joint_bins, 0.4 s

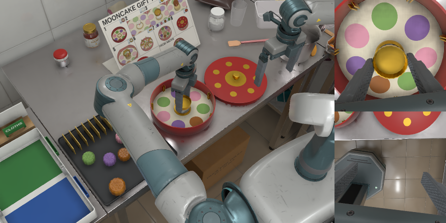R joints 109 59 -88 130 -71 97 -107, 440 -283 248, 0 0 -100, 0 -100 0, 128. L joints 94 8 -105 84 -85 75 -70, 624 -37 53, 0 0 -100, 59 -81 0, 66. Torso joints 709. Camera -117 444 1159, 53 -29 -80, -49 -87 0

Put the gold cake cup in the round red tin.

128 128 128 128 128 128 128 255 123 127 125 125 124 124 129 122 128
